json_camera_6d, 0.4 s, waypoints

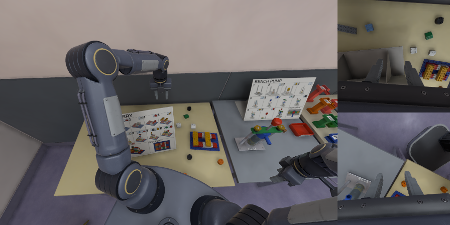R 452 260 534, 0 59 81, -83 45 -33, 46. L -41 -92 758, 1 60 80, 100 -1 0, 46. Base. Camera 827, 0 -59 -81
{"right": {"position": [0.452, 0.260, 0.534], "rotation": [0.563, 0.668, -0.487, -0.827, 0.454, -0.333], "gripper": 0.046}, "left": {"position": [-0.041, -0.092, 0.758], "rotation": [-0.010, -0.803, 0.596, 1.000, -0.012, 0.000], "gripper": 0.046}, "base": [0.000, 0.000, 0.000]}

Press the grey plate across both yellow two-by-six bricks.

{"right": {"position": [0.451, 0.260, 0.534], "rotation": [0.563, 0.668, -0.487, -0.827, 0.454, -0.333], "gripper": 0.046}, "left": {"position": [-0.203, -0.076, 0.756], "rotation": [-0.038, -0.802, 0.596, 0.999, -0.033, 0.019], "gripper": 0.046}, "base": [0.000, 0.000, 0.000]}
